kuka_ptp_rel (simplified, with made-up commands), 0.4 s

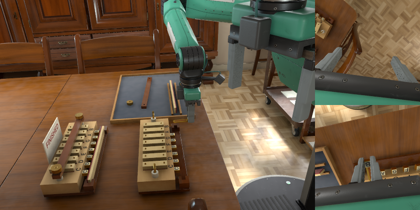R joints 99 25 -108 116 -89 74 -83, 468 -50 81, 0 0 -100, 14 99 0, 13. L joints 124 67 -93 104 112 -114 61, 483 400 388, 0 -1 -100, -33 94 0, 110. Torso joints 541. Base. Camera 685 733 576, -12 -87 -48, -98 17 -6

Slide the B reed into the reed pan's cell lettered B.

R: PTP_REL {A1 0.03, A2 -0.16, A3 -0.80, A4 0.96, A5 -2.60, A6 -0.46, A7 1.22}
R: GRIP(0.0)
